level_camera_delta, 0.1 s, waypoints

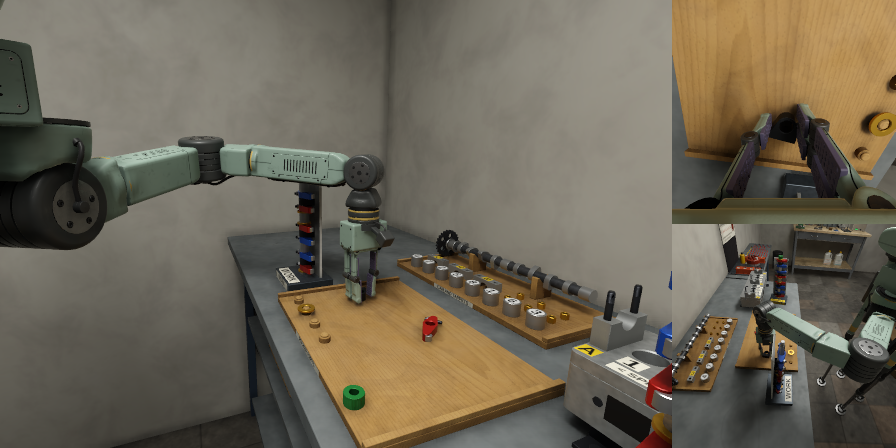R 57 289 708, 0 100 0, -86 0 -51, 32. Base. Camera 327, 0 21 98, 100 0 0

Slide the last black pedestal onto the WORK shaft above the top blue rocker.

R496404504500515500495 B500500500
